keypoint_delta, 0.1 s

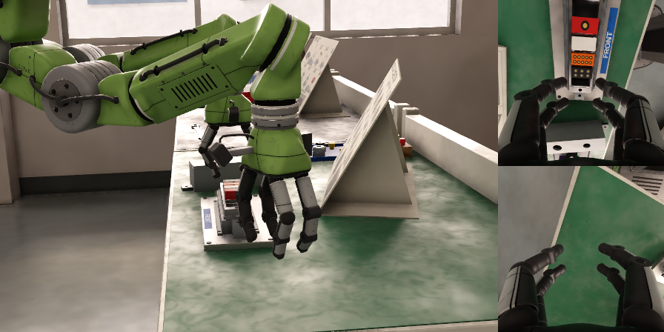R 28 303 817, 0 100 0, -50 -1 87, 52, tips 18 -34 147, 18 34 146, -18 34 147, -18 -33 146. L -45 322 1261, -1 100 1, -99 0 -12, 42, tips 19 29 146, 18 -29 147, -18 -27 147, -18 27 147. Base. Camera 412, -1 24 97, 100 3 0

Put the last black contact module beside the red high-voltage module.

R500500500498500505502500497i500500501m500500500r500500500 L495497541506499492494499507t500500500m500499500r500501500 B500500500
